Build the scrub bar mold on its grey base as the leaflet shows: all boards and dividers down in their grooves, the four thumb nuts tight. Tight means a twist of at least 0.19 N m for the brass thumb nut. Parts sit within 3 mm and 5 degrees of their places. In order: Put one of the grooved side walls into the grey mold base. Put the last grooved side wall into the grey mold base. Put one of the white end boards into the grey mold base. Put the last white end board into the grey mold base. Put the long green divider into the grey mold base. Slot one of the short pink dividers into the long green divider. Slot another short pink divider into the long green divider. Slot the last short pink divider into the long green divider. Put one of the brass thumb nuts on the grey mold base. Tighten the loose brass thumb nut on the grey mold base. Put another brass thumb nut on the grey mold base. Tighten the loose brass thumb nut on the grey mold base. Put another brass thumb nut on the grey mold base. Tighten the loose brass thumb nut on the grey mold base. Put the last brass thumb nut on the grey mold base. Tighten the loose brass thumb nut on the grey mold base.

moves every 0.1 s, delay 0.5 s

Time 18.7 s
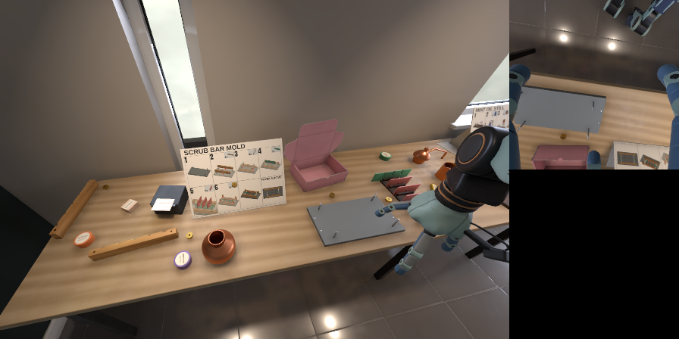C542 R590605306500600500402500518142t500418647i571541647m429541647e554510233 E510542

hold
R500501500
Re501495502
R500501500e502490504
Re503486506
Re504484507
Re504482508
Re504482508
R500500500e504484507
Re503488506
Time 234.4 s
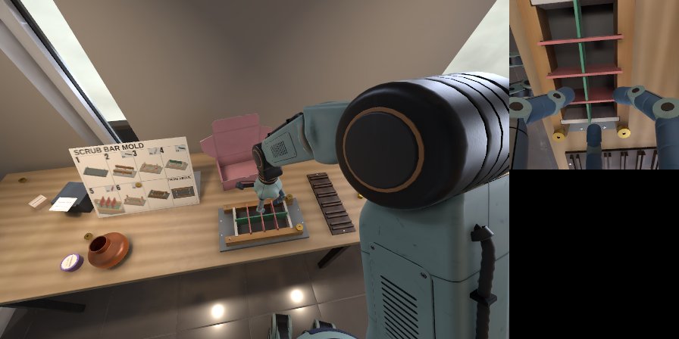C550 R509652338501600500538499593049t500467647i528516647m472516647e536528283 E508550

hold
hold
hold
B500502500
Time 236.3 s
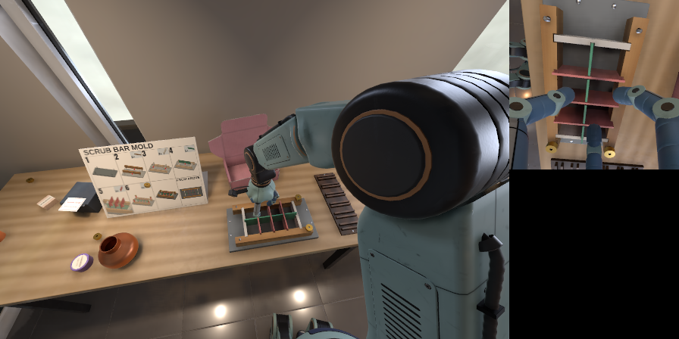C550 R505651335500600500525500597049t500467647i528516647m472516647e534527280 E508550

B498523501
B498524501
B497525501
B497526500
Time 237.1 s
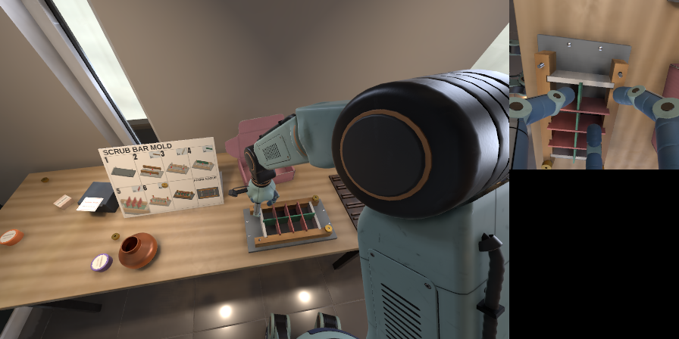C550 R505651336500600500525500597049t500467647i528516647m472516647e534527280 E508550

B497531501
B497532501
B497532500
B496534500
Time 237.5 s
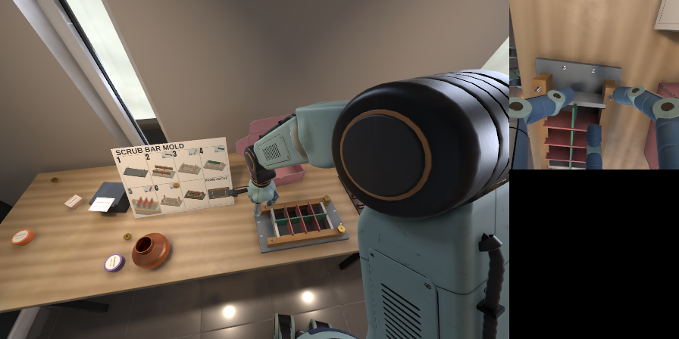C550 R505651336500600500525500597049t500467647i528516647m472516647e534527280 E508550

B496535501
B497535501
B497536501
B496536501
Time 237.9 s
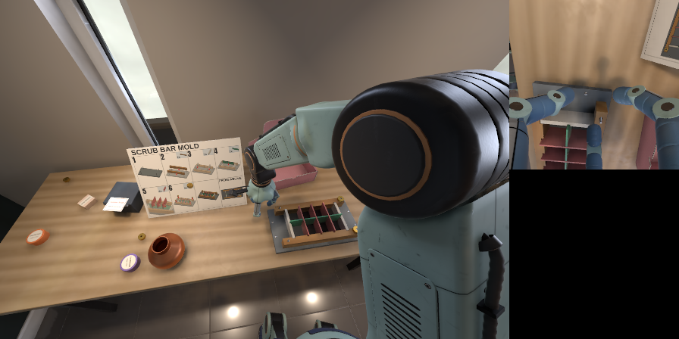C550 R505651336500600500525500597049t500467647i528516647m472516647e534527280 E508550

B496537501
B496538501
B496538501
B496539501
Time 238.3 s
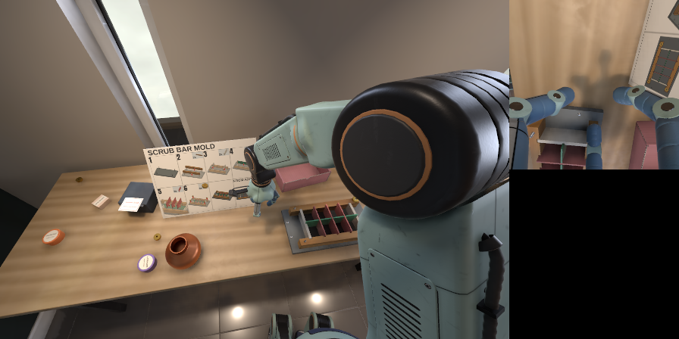C550 R505651336500600500525500597049t500467647i528516647m472516647e534527281 E508550

B496539501
B496539501
B496539501
B496540501
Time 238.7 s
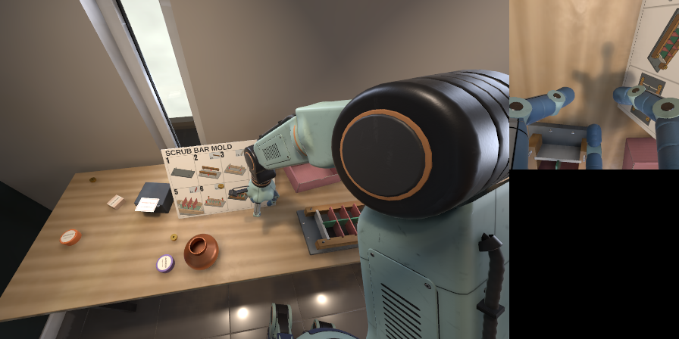C550 R505651336500600500525500597049t500467647i528516647m472516647e534527281 E508550

B496541501
B496540501
B496540501
B496540501
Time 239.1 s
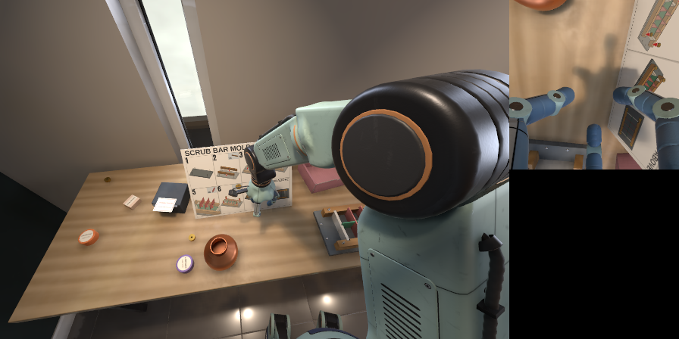C550 R505651336500600500525500597049t500467647i528516647m472516647e534527280 E508550

B496541501
B495542501
B495541501
B496541501
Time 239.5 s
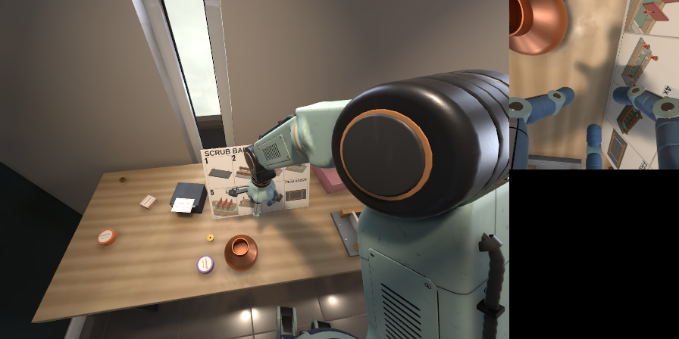C550 R505651336500600500525500597049t500467647i528516647m472516647e534527280 E508550

B496540501
B496540501
B496540501
B496540501
